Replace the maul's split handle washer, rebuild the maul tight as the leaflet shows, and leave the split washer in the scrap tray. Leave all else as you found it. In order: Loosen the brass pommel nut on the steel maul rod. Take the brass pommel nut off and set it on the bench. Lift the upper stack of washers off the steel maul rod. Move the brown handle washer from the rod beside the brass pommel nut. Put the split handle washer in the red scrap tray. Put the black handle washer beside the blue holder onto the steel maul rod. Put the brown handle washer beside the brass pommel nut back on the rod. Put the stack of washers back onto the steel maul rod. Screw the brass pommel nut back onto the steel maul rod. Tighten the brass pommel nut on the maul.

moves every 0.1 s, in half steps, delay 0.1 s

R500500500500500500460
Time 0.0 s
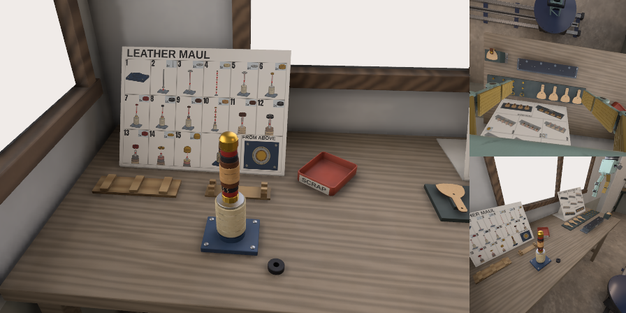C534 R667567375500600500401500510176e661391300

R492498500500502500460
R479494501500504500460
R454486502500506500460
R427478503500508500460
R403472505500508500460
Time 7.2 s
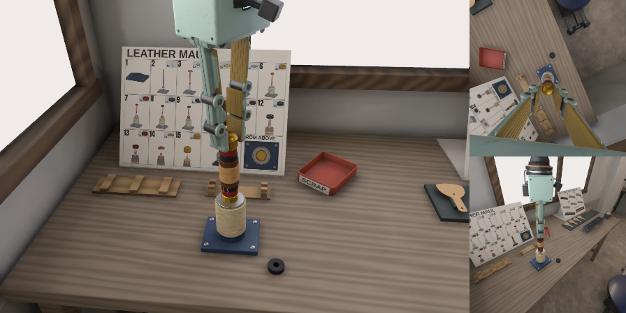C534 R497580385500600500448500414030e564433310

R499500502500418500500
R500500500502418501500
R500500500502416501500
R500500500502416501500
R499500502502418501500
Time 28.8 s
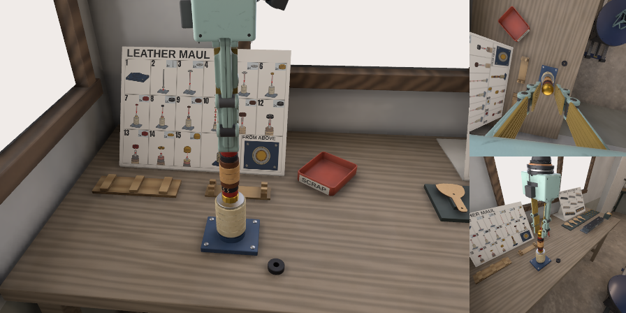C534 R497579384500600500484500401040e564432310

R500500500500584500500
R500500500500584500500
R500500500500582500500
R500500500500584500500
R498500499500584500500
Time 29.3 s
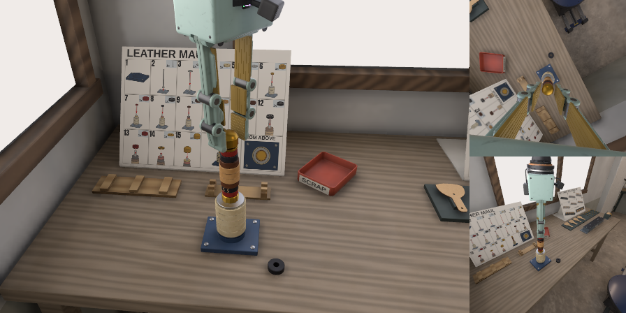C534 R497579384500600500420500440040e564432309

R498500499500582500500
R500500500500584500500
R500500500500584500500
R500500500499584502500
R500500500499584502500
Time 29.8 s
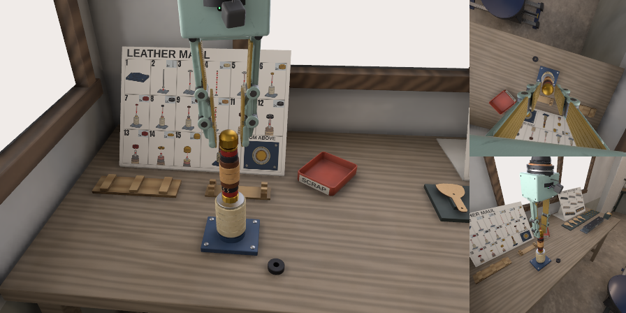C534 R497579384500600500400500504040e564432309

R502500501500584500500
R500500500500584500500
R498500499500582500500
R500500500500582500500
R500500500500582500500
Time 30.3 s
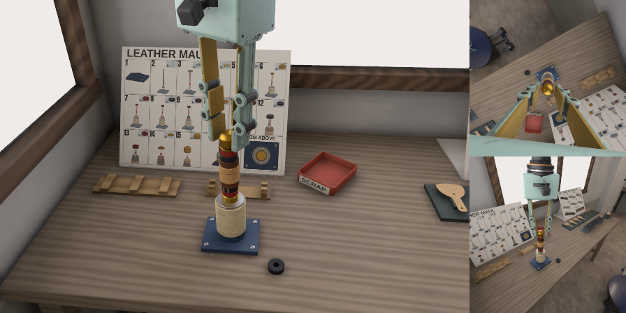C534 R497579384500600500436500577040e564432310

R500500500500584500500
R500498500500584500500
R500500500500584500500
R500500500500584500500
R500500500500568500500
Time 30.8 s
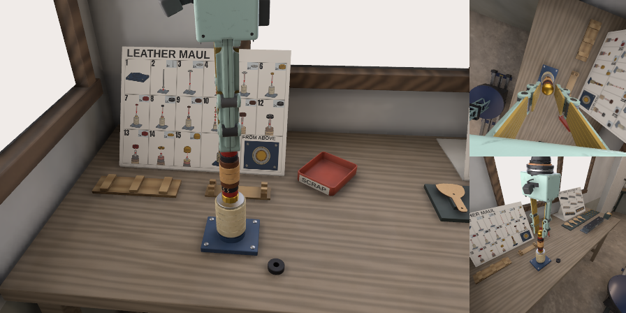C534 R497579384500600500508500600040e564433310

R500500500500536500500
hold
hold
hold
R500500500500498500460
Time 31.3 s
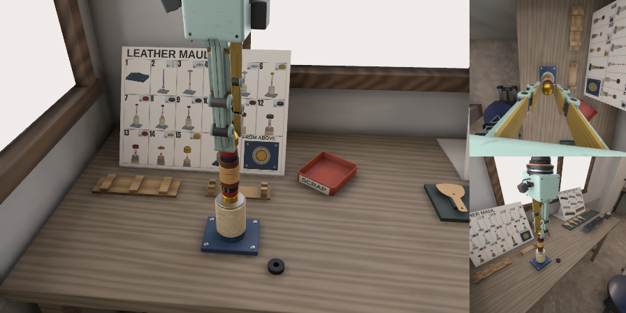C534 R497579384500600500523500597040e564433310

hold
hold
hold
hold
hold
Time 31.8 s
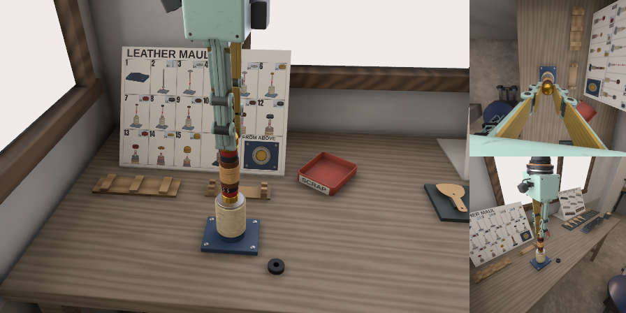C534 R497579384500600500523500597030e564433310

R500500500500486500500
R500500500500454500500
R500500500500426500500
R500500500500416500500
R500500500500416500500
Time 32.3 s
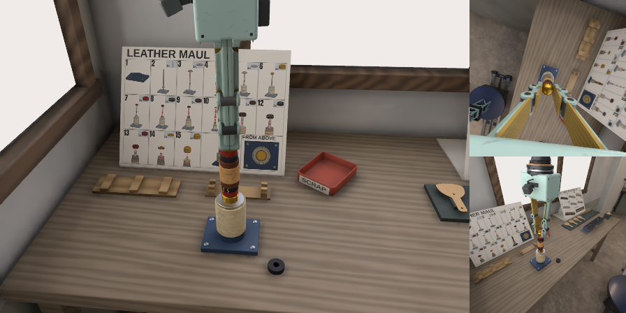C534 R497579384500600500478500598030e564433310

R500500500500416500500
R500500500500416500500
R500500500500416500500
R500500500500418500500
R500500500500418500500
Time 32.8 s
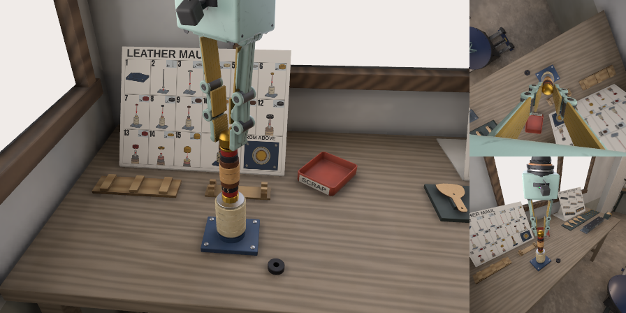C534 R497579384500600500417500556030e564432309

R500500500500416500500
R500500500500416500500
R500500500500416500500
R500500500500416500500
R500500500500416500500
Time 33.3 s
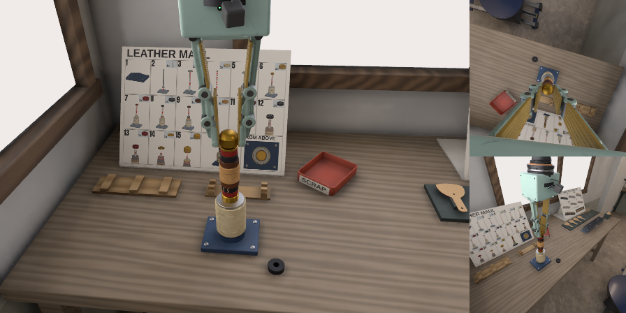C534 R497579384500600500400500490030e564432309

R500500500500416500500
R500500500500416500500
R500500500500416500500
R500500500500416500500
R500500500500416500500
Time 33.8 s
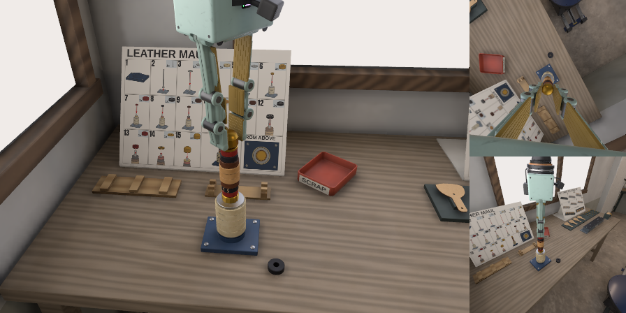C534 R497579384500600500441500419030e564432310

R500500500500418500500
R500500500500416500500
R500500500500416500500
R500500500500416500500
R500500500500416500500
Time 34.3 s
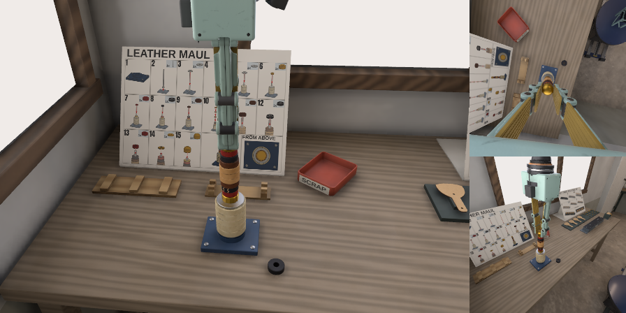C534 R497579384500600500513500401030e564432310

R500500500500418500500
R500500500500416500500
R500500500500416500500
R500500500500416500500
R500500500500416500500
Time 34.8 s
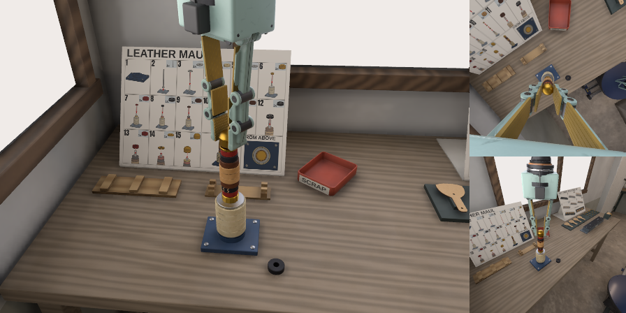C534 R497579384500600500578500437030e564432310

R500500500500416500500
R500500500500416500500
R500500500500416500500
R500500500500418500500
R500500500500418500500
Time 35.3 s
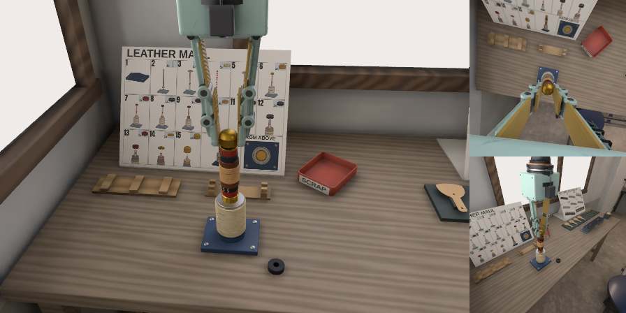C534 R497579384500600500600500509030e564433310

R500500500500418500500
R500500500500432500510
R500500500500462500500
hold
hold
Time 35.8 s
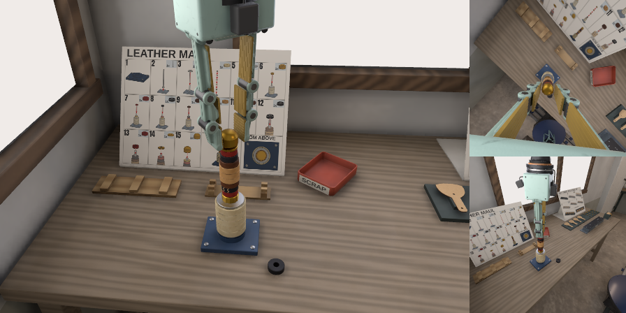C534 R497579384500600500585500553040e564433310

R500500500500518500500
R500500500500548500500
R500500500500574500500
R500500500500584500500
R500500500500586500500
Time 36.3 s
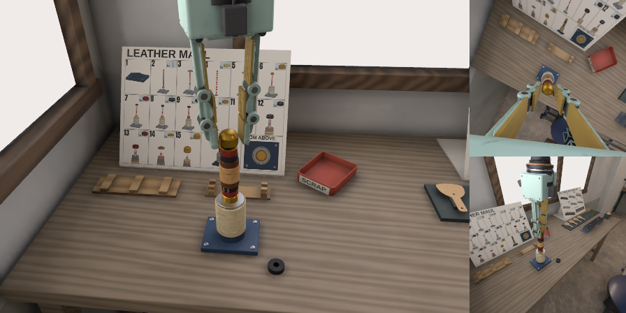C534 R497579384500600500599500510040e564433310

R500500500500584500500
R500500500500582500500
R500500500500582500500
R500500500500584500500
R500500500500584500500
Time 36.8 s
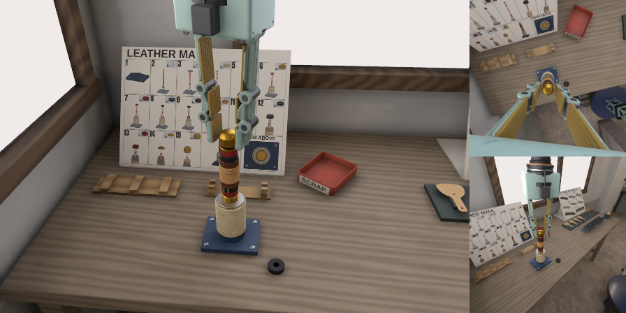C534 R497579384500600500583500445040e564433310

R500500500500584500500
R500500500500584500500
R500500500500584500500
R500500500500582500500
R500500500500582500500
